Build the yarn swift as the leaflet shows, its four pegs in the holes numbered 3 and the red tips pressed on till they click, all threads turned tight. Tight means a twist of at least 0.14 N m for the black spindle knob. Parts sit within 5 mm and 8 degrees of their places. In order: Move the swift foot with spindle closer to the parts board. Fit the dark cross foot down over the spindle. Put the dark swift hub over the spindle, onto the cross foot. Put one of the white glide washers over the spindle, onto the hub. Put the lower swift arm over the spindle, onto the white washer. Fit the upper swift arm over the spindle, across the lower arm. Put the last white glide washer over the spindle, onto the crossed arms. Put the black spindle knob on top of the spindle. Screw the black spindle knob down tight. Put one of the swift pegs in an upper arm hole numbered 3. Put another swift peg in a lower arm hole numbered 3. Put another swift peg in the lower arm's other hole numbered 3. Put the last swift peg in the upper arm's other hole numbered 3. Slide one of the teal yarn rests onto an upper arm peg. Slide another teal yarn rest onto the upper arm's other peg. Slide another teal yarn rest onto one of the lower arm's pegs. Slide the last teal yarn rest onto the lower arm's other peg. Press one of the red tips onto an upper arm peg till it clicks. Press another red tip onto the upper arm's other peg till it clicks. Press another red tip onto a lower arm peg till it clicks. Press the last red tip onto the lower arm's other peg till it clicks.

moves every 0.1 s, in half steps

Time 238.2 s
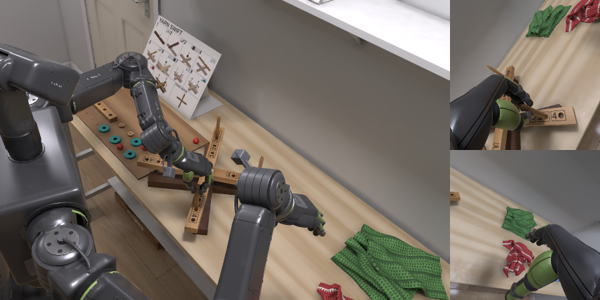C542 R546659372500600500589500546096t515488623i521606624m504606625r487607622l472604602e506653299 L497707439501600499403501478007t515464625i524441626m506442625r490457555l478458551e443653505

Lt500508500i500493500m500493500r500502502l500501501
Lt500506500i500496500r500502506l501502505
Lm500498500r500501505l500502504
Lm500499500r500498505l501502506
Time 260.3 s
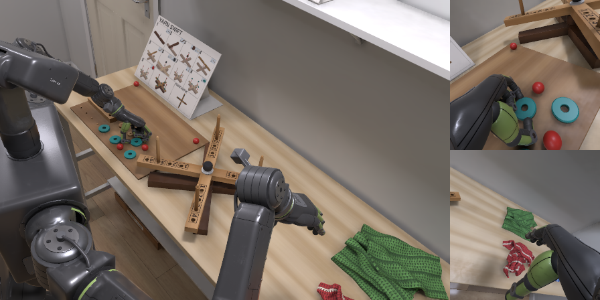C542 R546659373500600500589500546096t515488623i521606624m504606625r487607622l472604602e506652300 L437748529511592461403500474022t517479606i517428608m507456568r490460560l479460554e360656517

L505446496m500500497r500499497l500499498
L515426491
L532414483m500500497r500499498l500499498
L551414472
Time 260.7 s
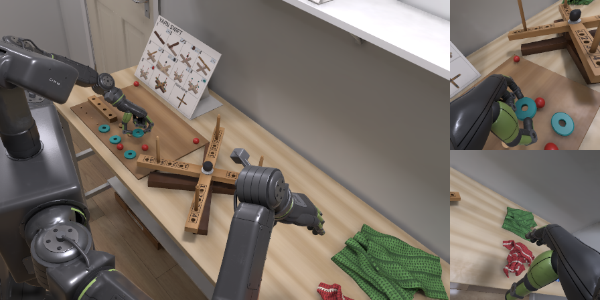C542 R545659373500600500589500546096t515488623i521606624m504606625r487607622l472604602e506652300 L441734528511592461403501474022t517479606i517428608m507456565r490459558l478459552e355653514

L564416466500498500500
L568416466m500499499r500499499l500499499
L567418464498498501500
L571420463498498501500
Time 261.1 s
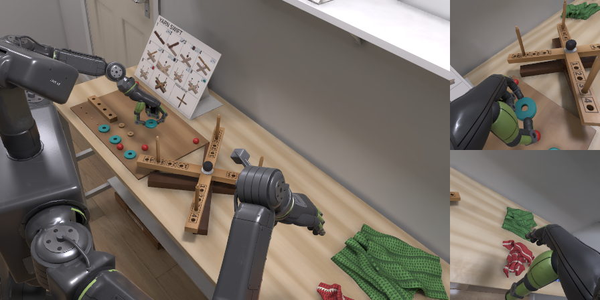C542 R546659373500600500589500546096t515488623i521606624m504606625r487607622l472604602e506652300 L455717520511592461404500473022t517479606i517428608m507455563r490458556l478458551e357653515

L575426461500498500500
L579434457500498500500
L585446454
L590456452499498498500
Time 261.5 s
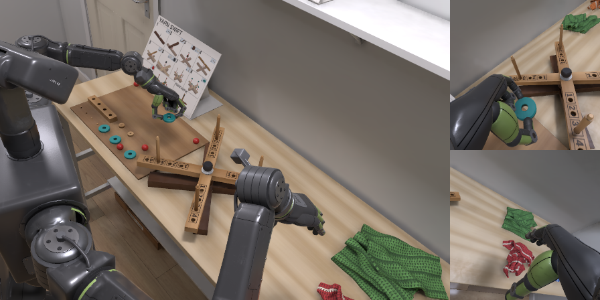C542 R546659373500600500589500546096t515488623i521606624m504606625r487607622l472604602e506652300 L472703512511592461404500473023t517479606i517428608m507455563r490458556l478458551e369654520

L594468450499496498500
L595480447e593500516
L596490446
L595494449502498499500
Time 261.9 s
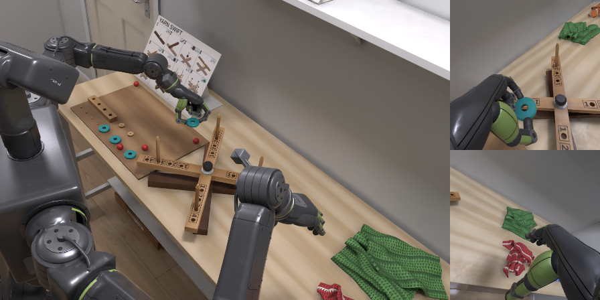C542 R546659373500600500589500546096t515488623i521606624m504606625r487607622l472604602e506653300 L493698501511591461404500471023t517479606i517428608m507455563r490458556l478458551e389655523

L596498446
L595498447499498498500
L595498447499496498500
L595498449e602496473
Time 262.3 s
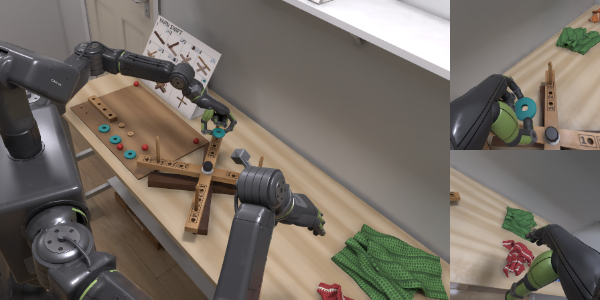C542 R546659373500600500589500546096t515488623i521606624m504606625r487607622l472604602e506652299 L515698490512591461405500470023t517479606i517428608m507455563r490458556l478458551e412656521

L596498446
L595498449
L590500452
L583498455499498498500
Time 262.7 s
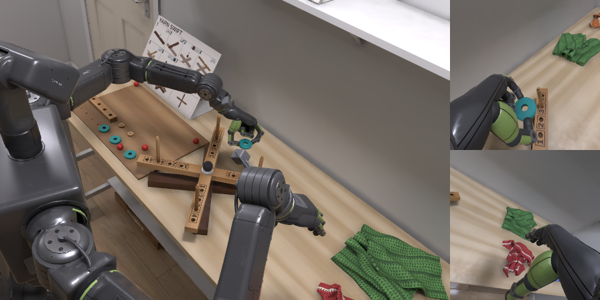C542 R546659373500600500589500546096t515488623i521606624m504606625r487607622l472604602e506652299 L536698479512591461405500470023t517479606i517428608m507455563r490458556l478458551e433656512

L566498463
L545500474
L525500486502498499500
L507498497
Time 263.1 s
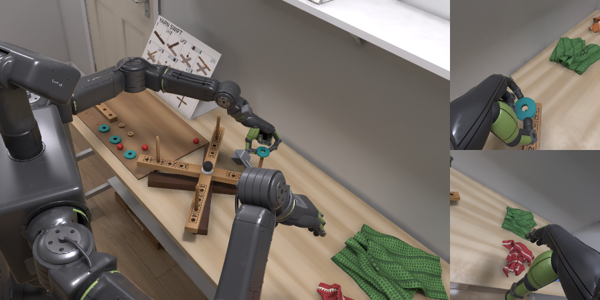C542 R546659372500600500589500546096t515488623i521606624m504606625r487607622l472604602e506652299 L548698473512592462405500469023t517479606i517428608m507455563r490458556l478458551e444656504

hold
hold
hold
hold
hold
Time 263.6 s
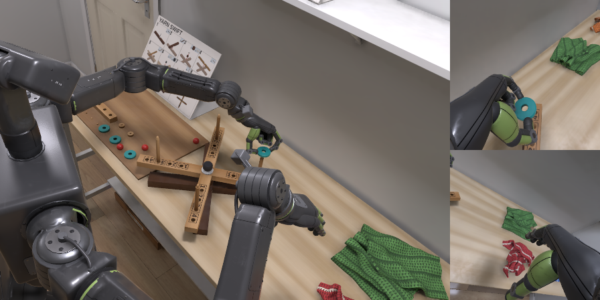C542 R546659372500600500589500546096t515488623i521606624m504606625r487607622l472604602e506652299 L548698473513592462405500468023t517479606i517428608m507455563r490458556l478458551e444656504

L495498503
hold
hold
L496498502
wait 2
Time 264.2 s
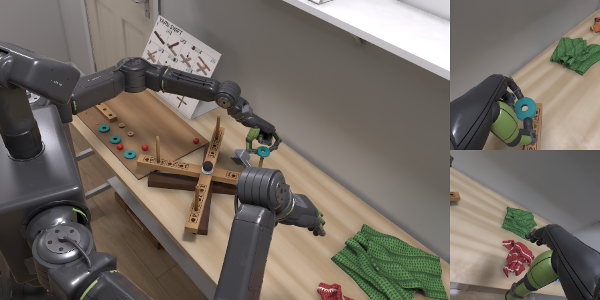C542 R546659372500600500589500546096t515488623i521606624m504606625r487607622l472604602e506652299 L547698473513592462405500468023t517479606i517428608m507455563r490458556l478458551e444656504

L498502501
L498508501498500501500
L498510501
L496508502
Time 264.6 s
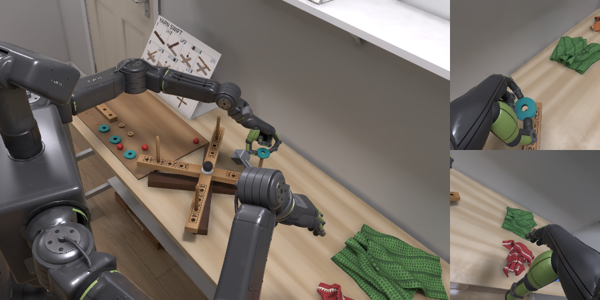C542 R546659372500600500589500546096t515488623i521606624m504606625r487607622l472604602e506652299 L548700474512591461405499468023t517479606i517428608m507455563r490458556l478458551e444657504

L496508500e504496498
L496510500e504496498
L498508501e501506497
L496510502
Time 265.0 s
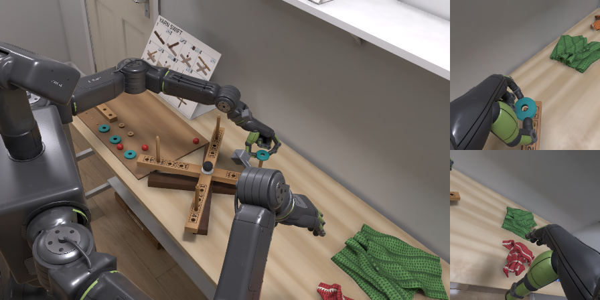C542 R546659372500600500589500546096t515488623i521606624m504606625r487607622l472604602e506653299 L548702474512591461405499468023t517479606i517428608m507455563r490458556l478458551e444657504

L498508501
L496510502
L496510500
L496510500
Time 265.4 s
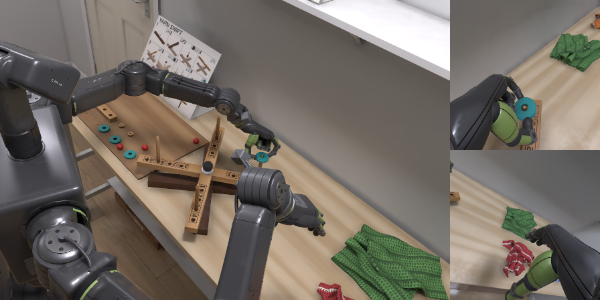C542 R546659372500600500589500546096t515488623i521606624m504606625r487607622l472604602e506652299 L548705474512591461405499468023t517479606i517428608m507455563r490458556l478458551e444659504

L498508501
hold
hold
hold
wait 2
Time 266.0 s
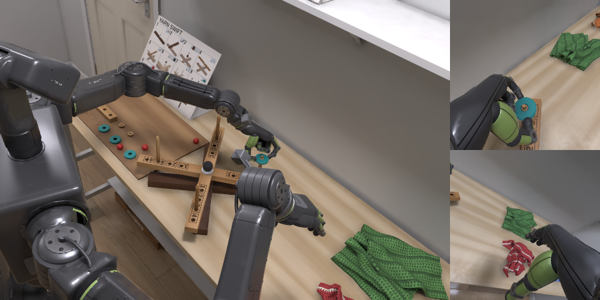C542 R546659372500600500589500546096t515488623i521606624m504606625r487607622l472604602e506652299 L548706474512591461405499468023t517479606i517428608m507455563r490458556l478458551e444660503

hold
L496496500
hold
hold
L496508502
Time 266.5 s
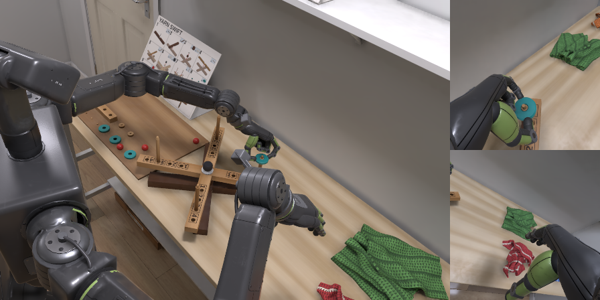C542 R546659372500600500589500546096t515488623i521606624m504606625r487607622l472604602e506652299 L548706473512591461405500468023t517479606i517428608m507455563r490458556l478458551e444660504

L496520502
L498532501
L498538501
L497546499
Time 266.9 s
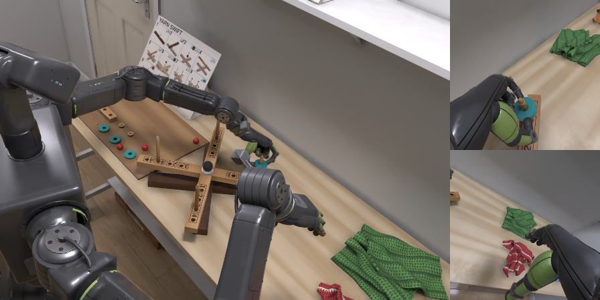C542 R546659372500600500589500546096t515488623i521606624m504606625r487607622l472604602e506652299 L548714474512591461405499468023t517479606i517428608m507455563r490458556l478458551e444663503

L496550500
L496550502
L496546502e507518490
L498538501
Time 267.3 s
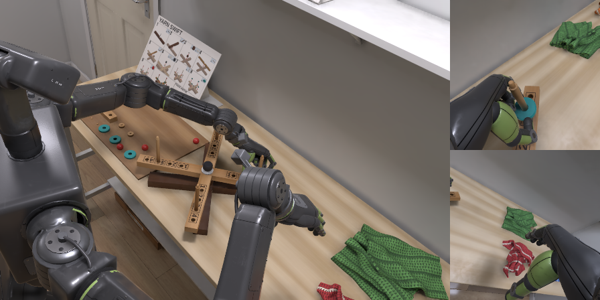C542 R546659372500600500589500546096t515488623i521606624m504606625r487607622l472604602e506652299 L548725474512591461405499468023t517479606i517428608m507455563r490458556l478458551e445668501

L497530499
L497520499
L496512502t500497499i500504499r500499500
Lt500499500i500501500
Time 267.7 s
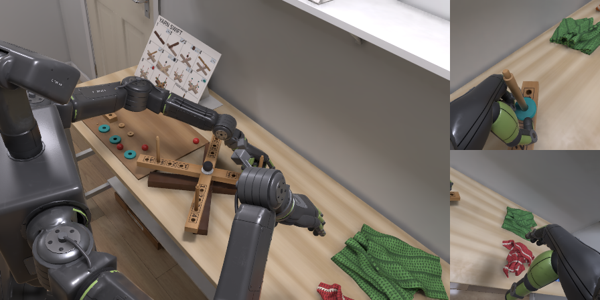C542 R546659372500600500589500546096t515488623i521606624m504606625r487607622l472604602e506652299 L548729474512591461405499468023t517479606i517428608m507455563r490458556l478458551e445671500

Lt500501500i500499500r500501500
Lt498503500i500497500r500501500
Lt499505501i500495500
Lt499506501i499494500m500501505r500501504l501502503
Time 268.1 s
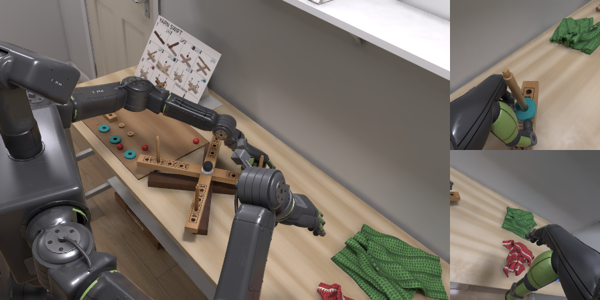C542 R546659372500600500589500546096t515488623i521606624m504606625r487607622l472604602e506652299 L548729474512591461405500468028t515483607i517424608m507455563r490458556l478458551e445671500

Lt500503501i499497500m500502507l500501503
Lt500501500m500501509r500501508l501502506
Ll500501504
Lm499499504
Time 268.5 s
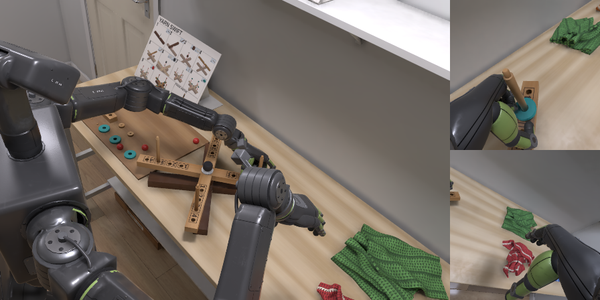C542 R546659372500600500589500546096t515488623i521606624m504606625r487607622l472604602e506652299 L548729474512591461405500468031t515485608i516422608m507457572r490460563l479460556e445671500

Lr500500502l500500502
Lm500500502
Lm500500501l500500502
L496496502t500501501i500499502
L494486511
L489474525l501501501
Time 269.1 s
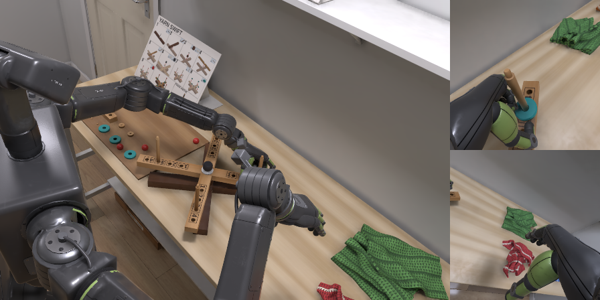C542 R546659372500600500589500546096t515488623i521606624m504606625r487607622l472604602e506652299 L548728475512591461405500468032t515486608i516421609m506456574r490460565l478460559e445670501

L476460540
L460452552
L435460550
L413478540500502500500e421484554
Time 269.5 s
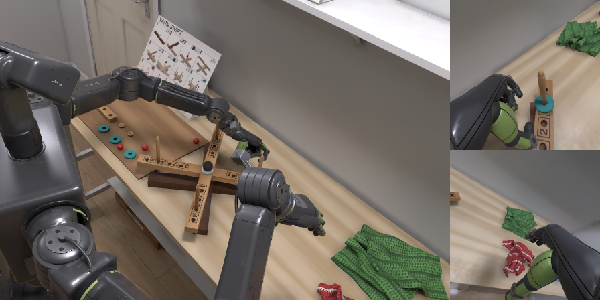C542 R546659373500600500589500546096t515488623i521606624m504606625r487607622l472604602e506652299 L539720484513591462405500468032t515486608i516421610m506456574r491460566l479461560e436667509

L399492534500504500500e412486552
L396496528500504500500
L395498526500504500500
L395500526500504500500
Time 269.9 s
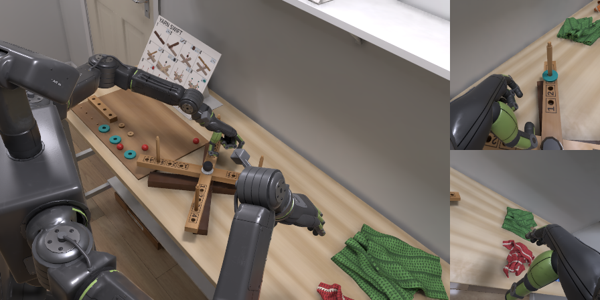C542 R546659373500600500589500546096t515488623i521606624m504606625r487607622l472604602e506652299 L518719490513592462405501470032t515486608i516421610m506456574r491460566l479461560e415664519

L395502526498504501500
L397500526498506501500
L395500526
L395500526500504500500
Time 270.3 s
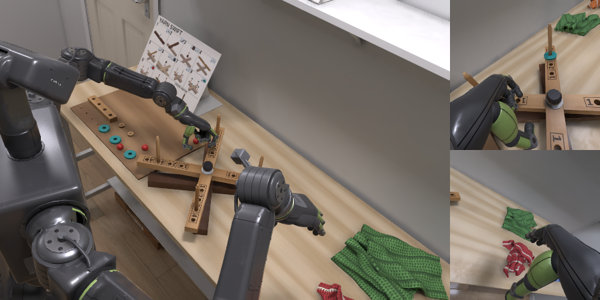C542 R546659373500600500589500546096t515488623i521606624m504606625r487607622l472604602e506652299 L495719496512591461404501473032t515486608i516421610m506456574r491460566l479461560e393662523

L397500526500504500500
L396502524500506500500
L396508524
L397516526499504503500
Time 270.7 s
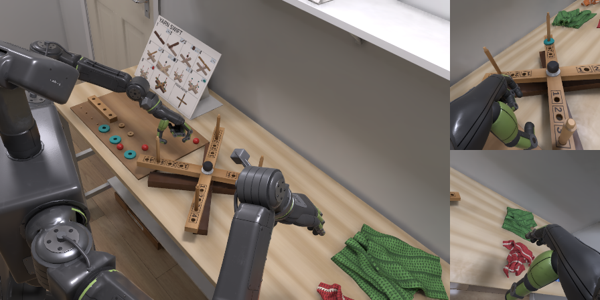C542 R546659373500600500589500546096t515488623i521606624m504606625r487607622l472604602e506652299 L473720502511591461403502475032t515486608i516421610m506456574r491460566l479461560e372658521

L399522525499504503500
L400528522498506501500
L405536522
L407542523500504500500
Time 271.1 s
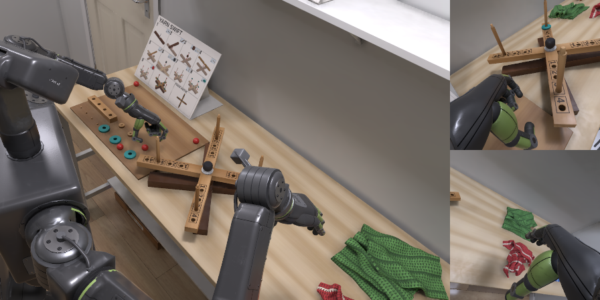C542 R546659373500600500589500546096t515488623i521606624m504606625r487607622l472604602e506652300 L452726507510591460403501478032t515486608i516421610m506456574r491460566l479461560e356652515

L414542520e459488479
L428540516500504500500e468496484
L446530512e479500488
L464520508
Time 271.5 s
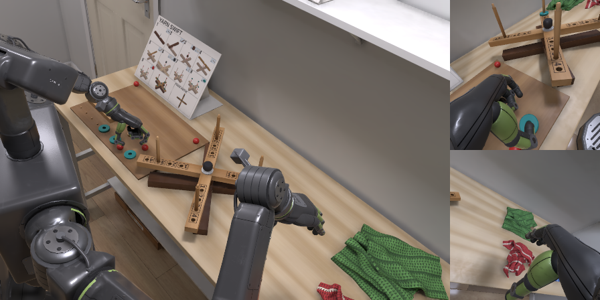C542 R545659373500600500589500546096t515488623i521606624m504606625r487607622l472604602e506653300 L437735511509591460402501479032t515486608i516421610m506456574r491460566l479461560e349650511

L482510504
hold
hold
hold
hold
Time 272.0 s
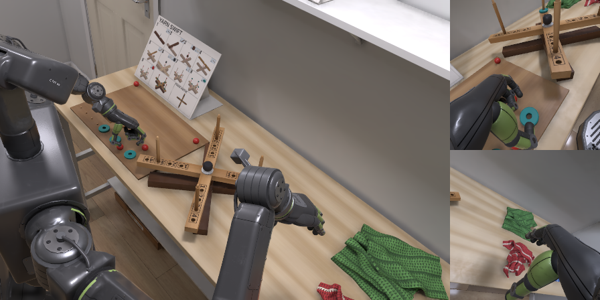C542 R546659373500600500589500546096t515488623i521606624m504606625r487607622l472604602e506653300 L434737512509591460402501479032t515486608i516421610m506456574r491460566l479461560e348650510

hold
L502500495
hold
hold
hold
